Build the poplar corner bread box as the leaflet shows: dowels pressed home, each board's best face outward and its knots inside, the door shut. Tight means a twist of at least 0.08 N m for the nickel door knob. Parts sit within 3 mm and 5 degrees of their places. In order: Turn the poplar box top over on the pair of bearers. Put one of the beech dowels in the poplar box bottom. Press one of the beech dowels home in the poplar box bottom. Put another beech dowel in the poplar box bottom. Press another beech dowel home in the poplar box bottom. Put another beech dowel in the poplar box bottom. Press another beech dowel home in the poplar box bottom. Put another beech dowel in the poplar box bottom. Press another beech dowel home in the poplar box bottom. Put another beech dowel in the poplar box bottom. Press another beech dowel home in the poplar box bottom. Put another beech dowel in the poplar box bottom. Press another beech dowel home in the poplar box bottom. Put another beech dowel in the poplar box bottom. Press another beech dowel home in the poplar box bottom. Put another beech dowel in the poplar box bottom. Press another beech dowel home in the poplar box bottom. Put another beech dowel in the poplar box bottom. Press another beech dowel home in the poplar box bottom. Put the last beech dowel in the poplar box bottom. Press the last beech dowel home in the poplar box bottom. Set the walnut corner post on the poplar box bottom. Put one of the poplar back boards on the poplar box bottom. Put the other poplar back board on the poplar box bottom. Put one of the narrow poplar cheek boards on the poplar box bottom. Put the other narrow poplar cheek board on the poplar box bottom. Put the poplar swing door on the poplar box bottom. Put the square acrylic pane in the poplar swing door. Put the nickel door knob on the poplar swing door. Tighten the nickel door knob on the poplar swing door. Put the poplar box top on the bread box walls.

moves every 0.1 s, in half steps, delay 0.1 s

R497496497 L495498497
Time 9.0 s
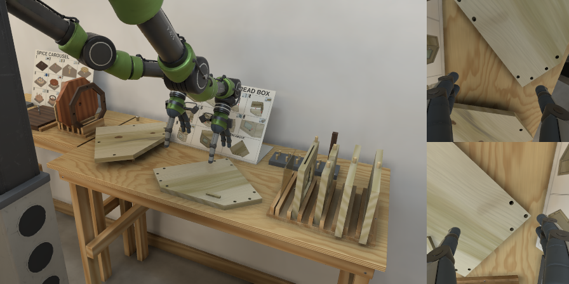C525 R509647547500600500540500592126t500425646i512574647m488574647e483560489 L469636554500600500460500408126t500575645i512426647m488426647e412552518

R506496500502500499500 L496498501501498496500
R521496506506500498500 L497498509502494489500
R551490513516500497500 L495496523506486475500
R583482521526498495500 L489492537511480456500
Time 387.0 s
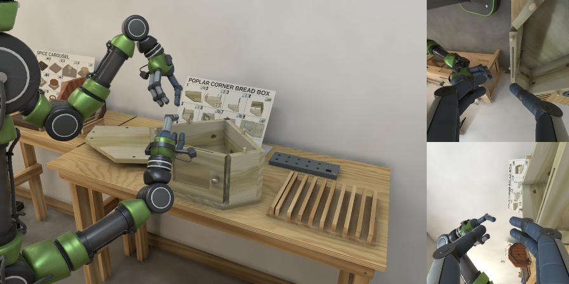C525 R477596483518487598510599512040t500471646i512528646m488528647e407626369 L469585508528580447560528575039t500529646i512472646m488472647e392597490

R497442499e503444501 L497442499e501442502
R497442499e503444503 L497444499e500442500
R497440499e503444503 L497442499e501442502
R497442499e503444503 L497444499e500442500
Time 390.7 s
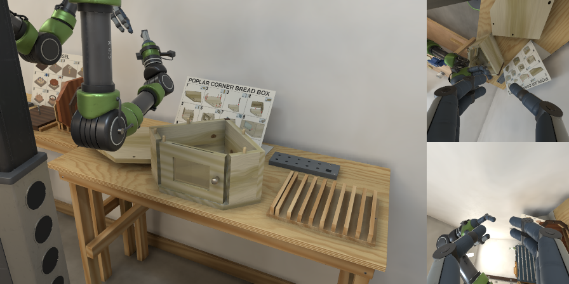C525 R437556580464487593503599515040t500471646i512528646m488528647e436583446 L417545598552580470512528595039t500529646i512472646m488472647e360555541

B511501516
hold
hold
hold
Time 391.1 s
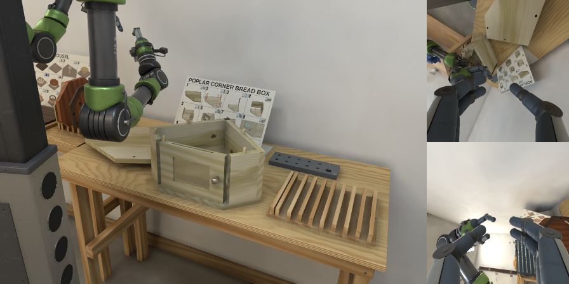C525 R429556589459487590502599515040t500471646i512528646m488528647e436583454 L409545606553580473507528596039t500529646i512472646m488472647e355555545

hold
hold
hold
hold
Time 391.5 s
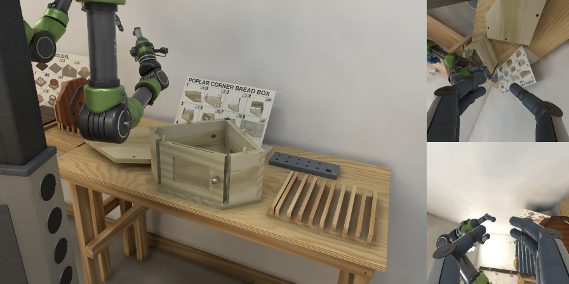C525 R430556587459487590502599515040t500471646i512528646m488528647e436583455 L409545604553580473507528596039t500529646i512472646m488472647e355555545

hold
hold
R503512501496500493500t500496500i500504500m500504500 L497508491495492497500t500504500i500496500m500496500
R506532511487500485500t500495500i500505500m500505500 L494522487485482494500t500505500i500494500m500495500
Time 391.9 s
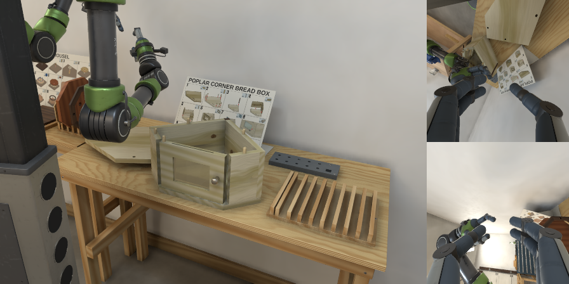C525 R429556588459487590502599515040t500471646i512528646m488528647e436583455 L409545605553580473507528596039t500529646i512472646m488472647e355555545

R513566527476500472500 L487548481469462489500i500495500m500495500
R518596540463498460500 L483568474455444486500
R525622551453498448500 L478586465446430482500
R529634554447498442500 L476594460440422480500
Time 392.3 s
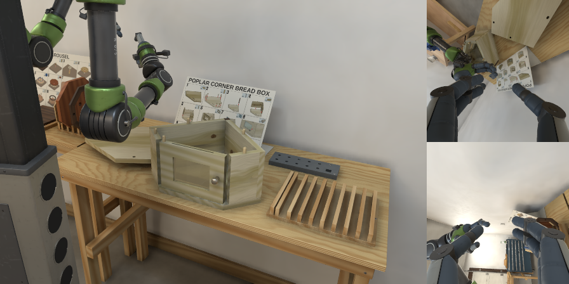C525 R431565591458501591513599505049t500466646i512533646m488532647e436583457 L408551603561574472493540591049t500534646i512467646m488468647e352559542

R532640557444500439500 L475600456439420481500
R532642557441500438500 L476602453437418481500
R532644559439500438500 L476602453435418482500
R532646559438500436500 L476602453435416482500
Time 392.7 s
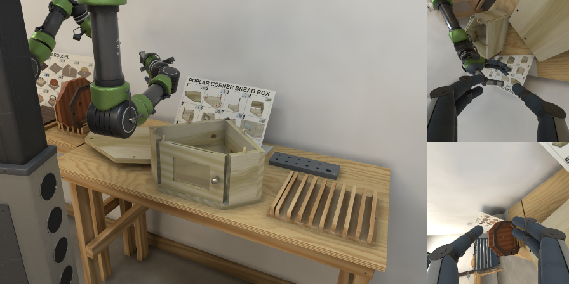C525 R436587600464539584543587478049t500466646i512533646m488533647e438584467 L405565597579558480465569564049t500534646i512467646m488467647e345570529

R532646559438500434500 L476600453435416482500
R532644559438500434500 L476600453433416482500
R531644559435502433500 L477598451434418484500
R530642557435502433500 L477596451432418485500
